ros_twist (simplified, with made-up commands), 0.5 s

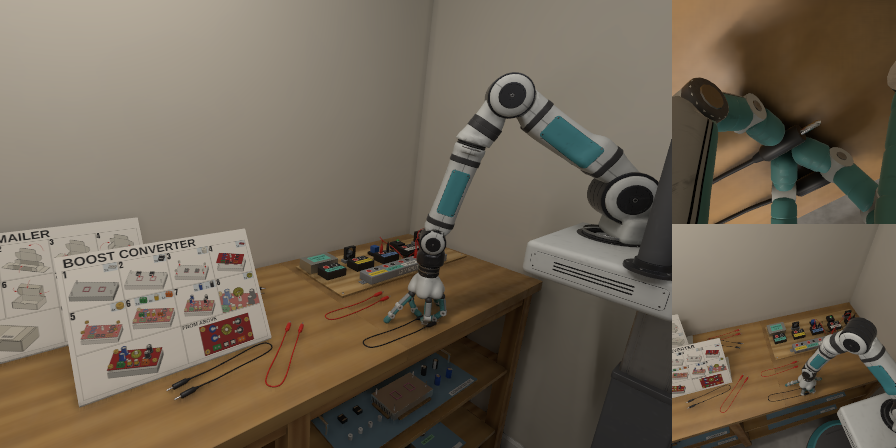R 402 250 -1, 2 -1 -100, -100 9 -2, 12, tips 0 -14 132, 107 -34 135, 8 11 132, -8 12 132, -108 -35 133. Base. Camera -198 1065 570, 75 -59 -28, -61 -79 4

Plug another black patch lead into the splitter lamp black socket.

twist: {linear: {x: 0.002, y: -0.001, z: 0.030}, angular: {x: 0.00, y: 0.00, z: 0.00}}
gripper: {position: 0.010}
thumb: {thumb_x: 0.000, thumb_y: 0.000, thumb_z: 0.000}
index: {index_x: 0.000, index_y: 0.000, index_z: 0.000}
middle: {middle_x: 0.000, middle_y: 0.000, middle_z: 0.000}
ring: {ring_x: 0.000, ring_y: 0.000, ring_z: 0.000}
little: {little_x: 0.009, little_y: 0.002, little_z: 0.006}
cmd_vel: {linear: {x: 0.000, y: 0.000}, angular: {z: 0.000}}
